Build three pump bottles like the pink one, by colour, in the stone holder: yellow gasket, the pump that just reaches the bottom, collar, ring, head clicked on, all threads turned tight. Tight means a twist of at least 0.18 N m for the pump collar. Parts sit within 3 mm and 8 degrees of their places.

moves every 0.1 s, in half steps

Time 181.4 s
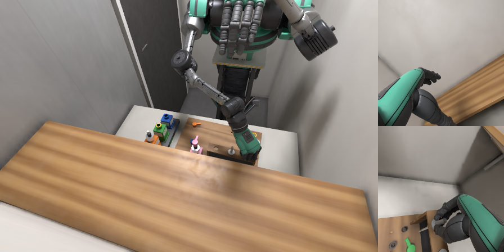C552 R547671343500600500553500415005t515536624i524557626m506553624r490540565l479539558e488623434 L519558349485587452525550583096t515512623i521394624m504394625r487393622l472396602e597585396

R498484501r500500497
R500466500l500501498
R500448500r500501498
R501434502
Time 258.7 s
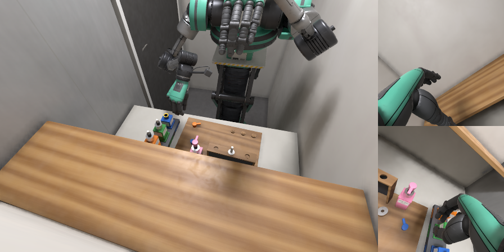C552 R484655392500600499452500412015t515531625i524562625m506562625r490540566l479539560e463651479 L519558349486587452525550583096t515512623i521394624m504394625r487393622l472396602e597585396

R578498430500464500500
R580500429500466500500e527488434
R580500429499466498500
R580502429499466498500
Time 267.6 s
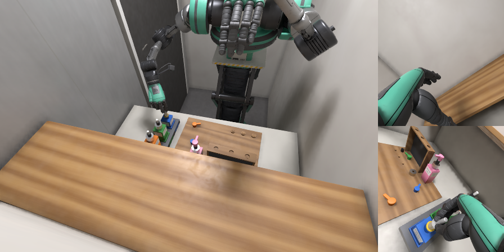C552 R456676417504600498522497402001t513538624i524554625m506555625r490541559l478540553e452638524 L519558349485587452525550583096t515512623i521394624m504394625r487393622l472396602e597586396

R501530502
R500538503t502507498i500498499
R500542503
R498542501
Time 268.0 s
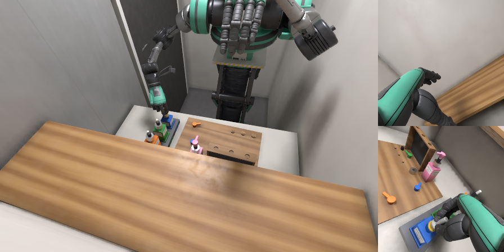C552 R457680417504600498522497402001t513538624i524554625m506554625r490541559l478540553e453639525 L520558349485587452525550583096t515512623i521394624m504394625r487393622l472396602e597586396

R500542503
R500540503
R500532503
hold
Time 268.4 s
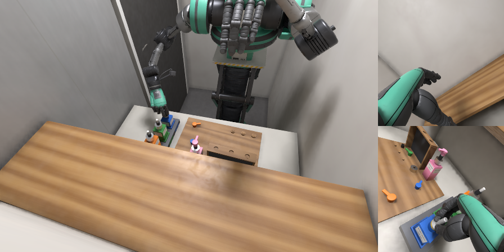C552 R456684417504600497522496402001t513537624i524553624m506553624r490541559l478540553e454640525 L520558350485586452525550583096t515512623i521394624m504394625r487393622l472396602e597586396

R500526503
hold
hold
R500514503
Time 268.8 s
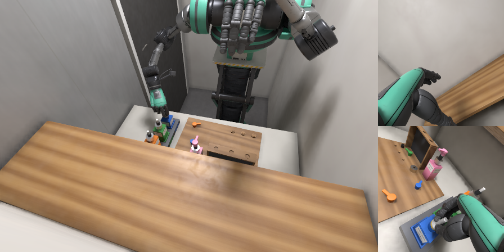C552 R456684417504600497522496402001t513537624i524553624m506553624r490541559l478540553e454640525 L520558349485587452525550583096t515512623i521394624m504394625r487393622l472396602e597586396

R500504503t502506499
R500502503t501502500i500499500
Rt500499500i500500499m500500499
Rt500498500i500501500m500501500
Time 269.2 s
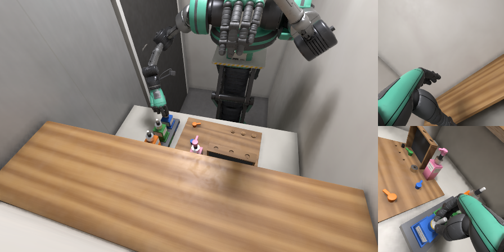C552 R456684417504600498522497402001t513537625i524554625m506554624r490541559l478540553e454640525 L519558349485587452525550583096t515512623i521394624m504394625r487393622l472396602e597586396

Rt500497500i500502500m500502500
Rt500496500i500503500m500503500
Rt500493500i500507500m500507500r500500501l500500501
Rt501493500i500508501m500508501r500499504l500500502
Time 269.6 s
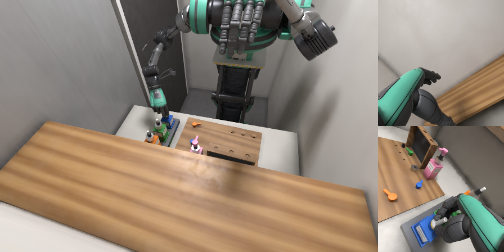C552 R456684417504600498522497402007t513534624i524557624m506557624r490541559l478540554e454640525 L519558349485587452525550583096t515512623i521394624m504394625r487393622l472396602e597586396

Rt502493500i500509501r500499505
Rt502498500i499507501m501504501r500499505
R500498500t501501500i500502500m501503501r500500502l500500502
R500476500i500499500m501504502r500500502
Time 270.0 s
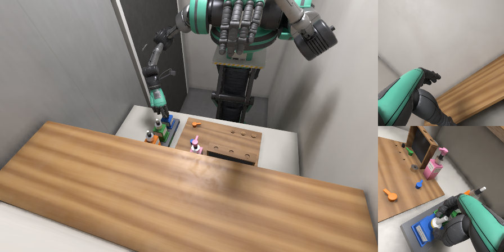C552 R456684417504600498522498402020t515529624i524565625m506562624r490540564l478540555e454640525 L519558349485587452525550583096t515512623i521394624m504394625r487393622l472396602e597586396

R503448498t500497500i500502500m500508502
R516428488500494503500t500491500i500508500m500510500l500500502
R535426477497488507500t500488500i500511500m500511499r500500501
R563450460496480512500i500509500m500507499l501499502
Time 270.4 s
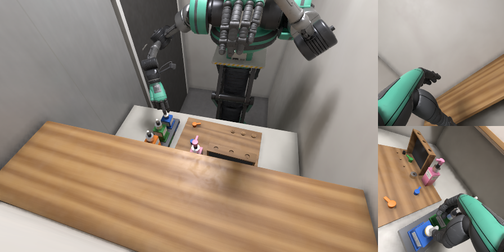C552 R458673416503600498524498403031t515525624i524569625m507571626r490540566l478540558e450637522 L519558349485587452525550583096t515512623i521394624m504394625r487393622l472396602e597586396

R585480447497472517500
R592496440494468519500
R594500439491468519500e508532418
R593502441490466517500e524544417
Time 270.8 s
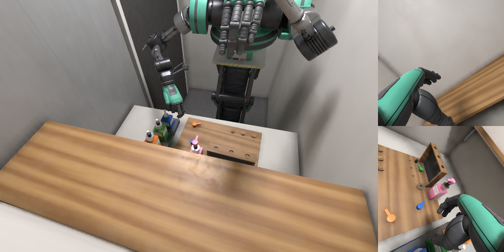C552 R477669404490599494545499411043t515518624i524576625m507576625r490540566l479539559e447638506 L519558349486587452525550583096t515512623i521394624m504394625r487393622l472396602e597585396

R593500441488466518500
R590504444487466516500
R587510446487468516500
R579536452486468515500
